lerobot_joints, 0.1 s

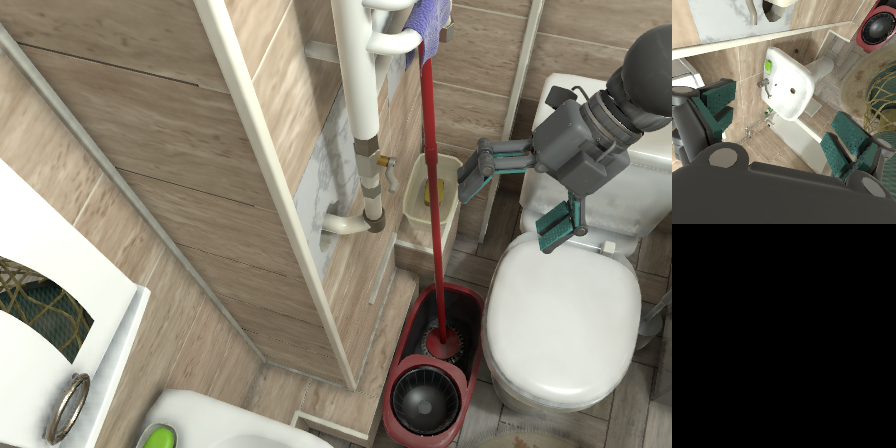R joints 129 35 87 116 -48 -53 117, 527 106 1320, 3 68 -74, -60 -58 -56, 112. Torso joints 609. Camera 269 364 2017, 43 -11 -90, -43 -90 -10
{"j1.pos": 128.8, "j2.pos": 35.4, "j3.pos": 87.3, "j4.pos": 116.1, "j5.pos": -48.0, "j6.pos": -52.5, "j7.pos": 117.0, "grip.pos": 100, "t1.pos": 608.7}

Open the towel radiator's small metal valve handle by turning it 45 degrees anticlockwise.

{"j1.pos": 128.4, "j2.pos": 37.3, "j3.pos": 87.8, "j4.pos": 117.4, "j5.pos": -55.2, "j6.pos": -52.1, "j7.pos": 119.4, "grip.pos": 100, "t1.pos": 608.0}
